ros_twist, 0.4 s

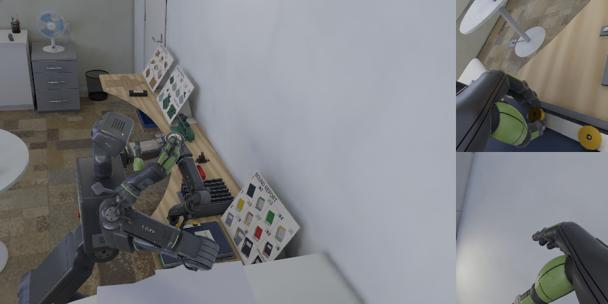R 140 -299 1511, 32 76 56, 75 -56 34, 96, tips 15 -12 123, 21 106 124, 4 106 125, -13 107 122, -28 104 102. L 344 101 850, 0 0 -100, 73 -69 0, 17, tips 17 -31 124, 24 -63 125, 6 -63 125, -10 -40 61, -21 -39 55. Base. Camera -92 -1352 2117, 35 80 -50, 93 -34 10

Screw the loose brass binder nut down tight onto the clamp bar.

right_twist: {linear: {x: 0.000, y: 0.001, z: 0.000}, angular: {x: 0.00, y: 0.00, z: 0.00}}
right_gripper: {position: 0.096}
right_thumb: {thumb_x: 0.000, thumb_y: 0.000, thumb_z: 0.000}
right_index: {index_x: 0.000, index_y: 0.000, index_z: 0.000}
right_middle: {middle_x: 0.000, middle_y: 0.000, middle_z: 0.000}
right_ring: {ring_x: 0.000, ring_y: 0.000, ring_z: 0.000}
right_little: {little_x: 0.000, little_y: 0.000, little_z: 0.000}
left_twist: {linear: {x: 0.000, y: 0.001, z: 0.000}, angular: {x: 0.02, y: 0.00, z: -2.18}}
left_gripper: {position: 0.002}
left_thumb: {thumb_x: 0.001, thumb_y: -0.011, thumb_z: -0.001}
left_index: {index_x: 0.000, index_y: 0.000, index_z: 0.000}
left_middle: {middle_x: 0.000, middle_y: 0.005, middle_z: -0.001}
left_ring: {ring_x: 0.002, ring_y: -0.003, ring_z: -0.011}
left_little: {little_x: -0.001, little_y: -0.004, little_z: -0.007}
cmd_vel: {linear: {x: 0.000, y: 0.000}, angular: {z: 0.000}}
